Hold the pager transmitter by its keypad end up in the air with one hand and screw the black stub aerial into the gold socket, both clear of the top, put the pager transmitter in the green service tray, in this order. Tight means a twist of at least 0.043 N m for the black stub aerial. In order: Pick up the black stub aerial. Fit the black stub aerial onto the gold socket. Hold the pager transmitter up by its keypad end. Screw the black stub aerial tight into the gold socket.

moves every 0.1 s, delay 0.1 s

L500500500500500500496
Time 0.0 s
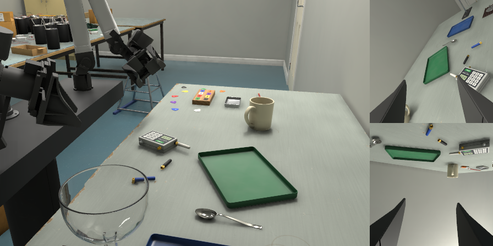C523 R441561418588529538461499592075 L467560511550517415429564471075

R501500502498500499500 L501502497502501498500
R501500504496499499494 L502505492506503494491
R503500508491498497500 L505509484513507488500
R505501512486497496495 L507514475520512481490
R507501516481496495500 L509518469524517476500
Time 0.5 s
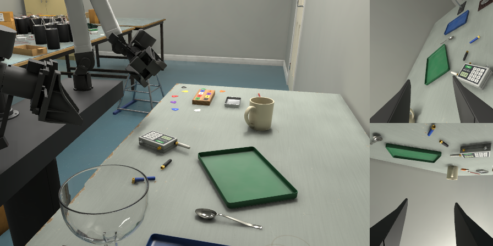C523 R442562420588531536459509591064 L469563506546523414437576487052

R507501519479495494495 L508521466526520474490
R508502520478495494500 L508521465527522473500
R507502519478496494495 L508521466526523474492
R507501519478496494500 L508521468524525474500
R508501519478496493495 L507521468523527475500
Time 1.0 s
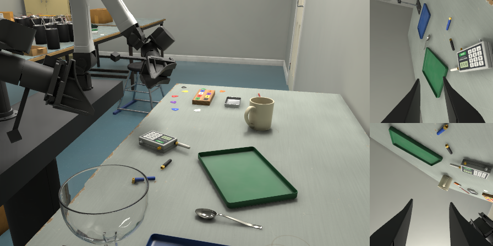C523 R445563429588534532455542579054 L474572490530543415479590538034

R508501519478496493500 L506520469522528475500
R508501519478496493495 L506519470521529475500
R508501519478496494500 L507519471520531475500
R509501519478496494496 L508518472519532476497
R509501519478496494500 L507518473517533477500
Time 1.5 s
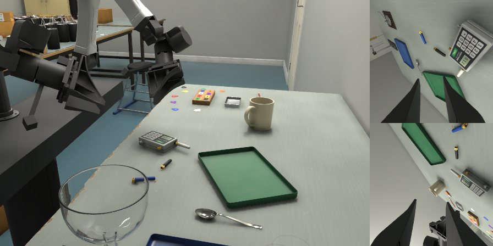C523 R449563439590535526456571555040 L477581476511562422538569561031

R508501519478496493495 L506518473516534478500
R508501519478496493500 L506518473515535478500
R508500519478496494497 L507517473514536479500
R508500520478496494500 L507517474513537480500
R508500520478496494500 L507516475512538481500
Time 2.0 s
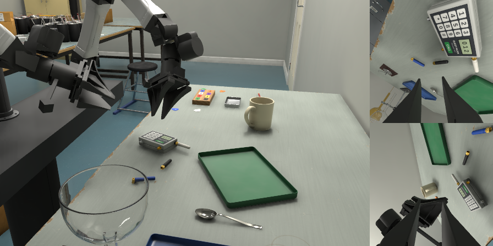C523 R453564448592534520462589524032 L481588463495578437587534536031

R508501520478495493500 L507516476511538481500
R508501520479495493500 L507516476511539482500
R508501519479496494500 L507515476510539484500
R508500518480496494500 L507514477509539485500
R507500516483497495500 L505512481507533488500
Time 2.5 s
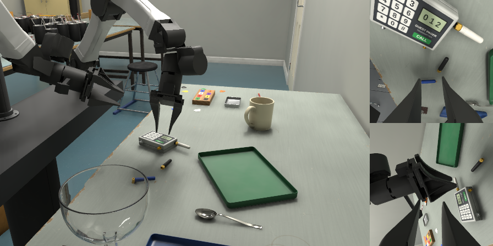C523 R457564457594531516471595490032 L484595452486589457598506480031

R505500512487498496500 L504510487506524492500
R503500508492499498500 L502506492504514495500
R501500503496499499500 L501503497502507498500
hold
R500500500
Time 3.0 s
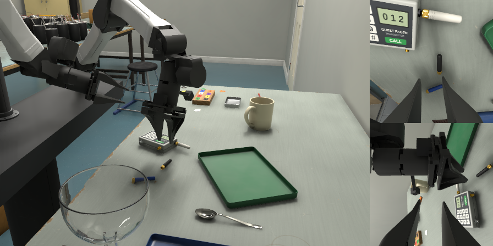C523 R458564460594529515474594477032 L485598448484593466591500458031

hold
L500503498
L500506494500501500495
L501512487500502500500
L500517480499503500500
L499522479499503500500
